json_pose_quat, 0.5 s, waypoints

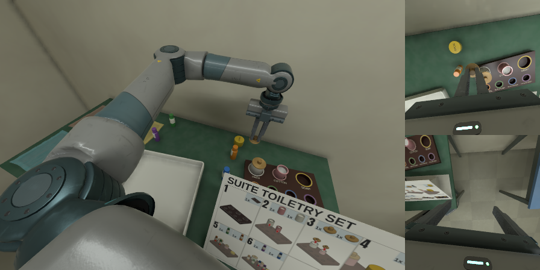R 341 -497 373, 0 0 -100, 0 -100 0, 128. L 592 91 158, 0 0 -100, 20 -98 0, 16. Base. Head 34 46. Camera 121 44 602, 57 40 -72, 57 -82 0
{"right": {"position": [0.341, -0.497, 0.373], "rotation": [0.001, -1.000, 0.000, 0.001], "gripper": 0.128}, "left": {"position": [0.592, 0.091, 0.158], "rotation": [0.001, -0.995, -0.102, 0.001], "gripper": 0.016}, "base": [0.000, 0.000, 0.000], "head": [0.601, 0.800]}

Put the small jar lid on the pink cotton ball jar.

{"left": {"position": [0.571, -0.048, 0.154], "rotation": [-0.001, -0.995, -0.102, 0.001], "gripper": 0.000}, "base": [0.000, 0.000, -0.001], "head": [0.598, 0.800]}
